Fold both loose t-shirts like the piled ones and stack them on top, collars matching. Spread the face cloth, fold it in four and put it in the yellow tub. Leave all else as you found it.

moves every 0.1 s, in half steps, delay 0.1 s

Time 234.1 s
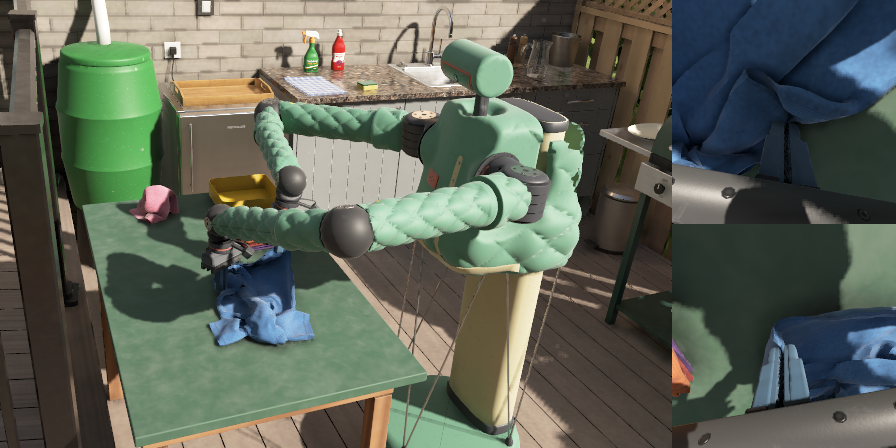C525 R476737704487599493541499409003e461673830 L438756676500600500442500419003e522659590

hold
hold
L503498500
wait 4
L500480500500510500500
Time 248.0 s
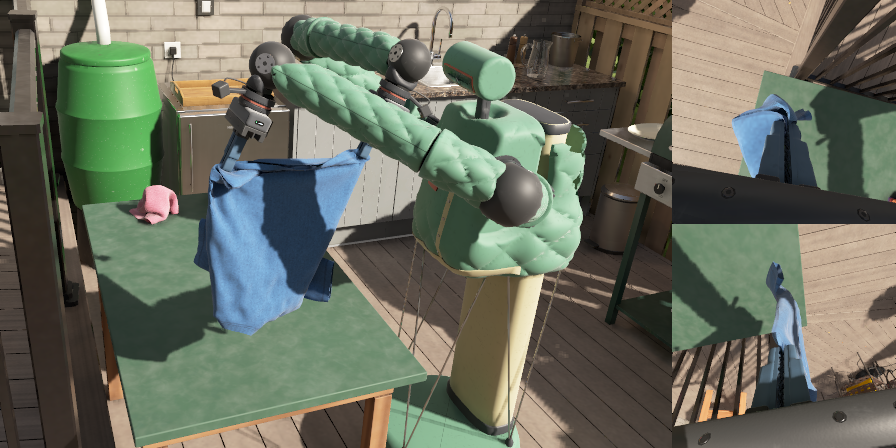C525 R523622602461590483542501409003e489584724 L456622571461591483459500591002e591613547

hold
R502518504500500497500 L500518503500502500500
R501542506501502496500 L499542507501502498500
R498566509502502494500 L497566510501500496500
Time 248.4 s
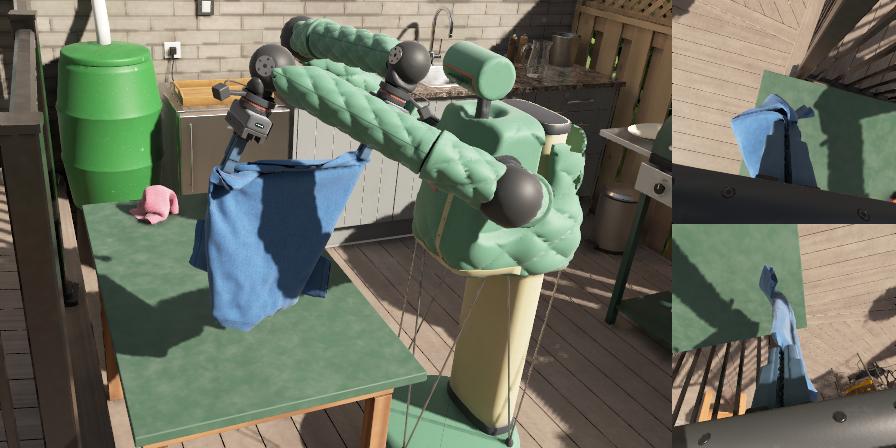C525 R524624602462591483541500409003e488585724 L456624571461591483459500591002e591614547

R496578512502500494500 L497576513502500494500e488530493
R495580519501500493500 L496580518501500493500e484530495
R493574525499500492500 L494574523501500493500e478528498
R491568534497500490500 L490568535499500492500e466524504
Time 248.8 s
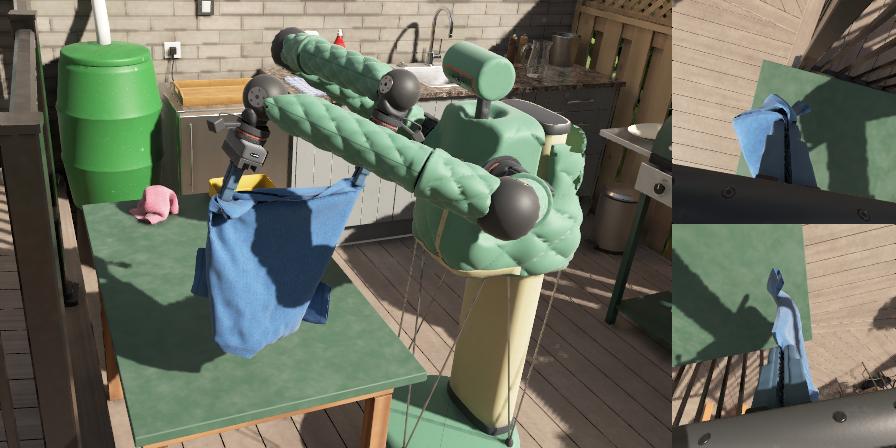C525 R522640604466593484541499409003e483593724 L455640574466593484459501591002e591619545

R485568544497500490500 L485568544499500492500e457522509
R481566554497500490500 L479564555497500490500
R478566559497500490500 L477564561497500490500
R477562561497500490500 L476562563496500492500
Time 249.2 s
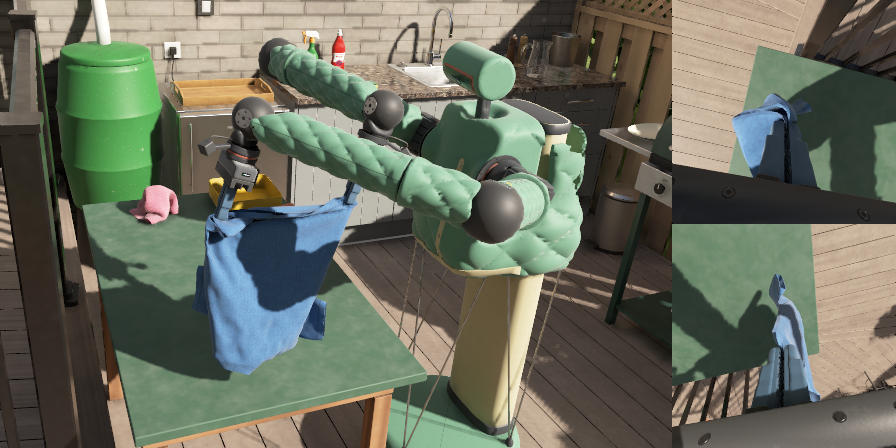C525 R518655613472594482541495409003e474602731 L451655583472594483459504591002e584622547

R477560561497500490500e458552556 L477560561496500492500
R478560559497498490500 L478560559496502492500
R478560559497498490500 L478558559496500492500
R478562559497500490500 L477558558496500492500e431516535
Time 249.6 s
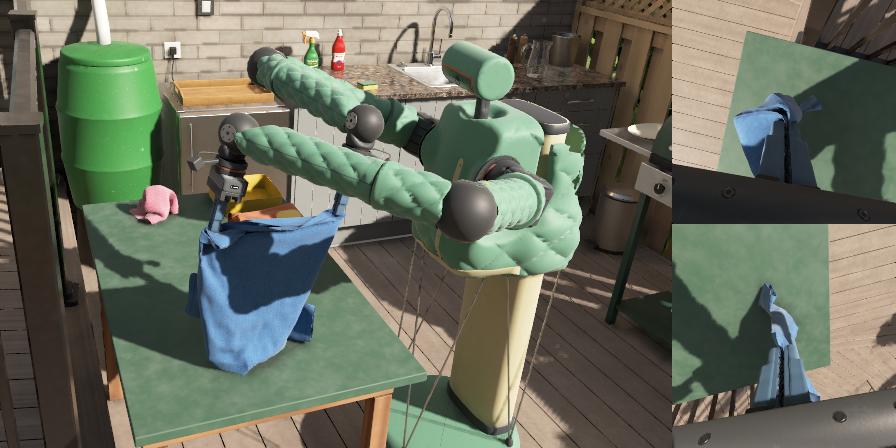C525 R513668625478596480541491409003e465611744 L446668595478596481460509591002e574624551

R478560557497500490500 L477560558496500492500e433516536
R480560558496498489500 L477560558496500492500e432520538
R480558558495498491500 L477556558496498492500
R478558559496500492500 L478556557495498491500
